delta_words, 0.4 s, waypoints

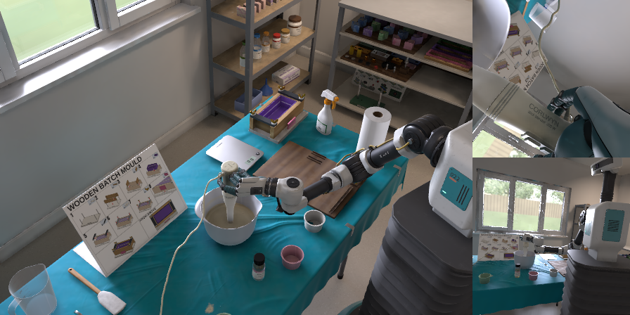R -20 1139 1168, -64 0 77, -77 0 -64, 67, tips 15 6 125, 24 87 126, 7 88 125, -10 40 66, -22 39 60. Base. Camera 1434, 0 67 74, 100 0 0

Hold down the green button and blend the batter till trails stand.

R right 0 tipaway 0 close 23t500508500i500489500m500489500r500501500l500500500 B500500500
